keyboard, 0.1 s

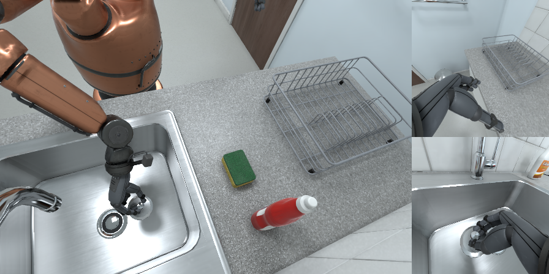R -99 603 109, 54 81 -21, -53 13 -84, 15, tips 12 24 105, 20 52 105, 5 51 105, -8 35 50. L 179 329 648, -1 66 -75, -87 -37 -32, 81, tips 13 10 103, 18 -89 104, 3 -89 105, -11 -90 102. Camera 738, 12 87 48, 99 -14 0

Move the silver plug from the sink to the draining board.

R> d7 r19 w13 q1 x14
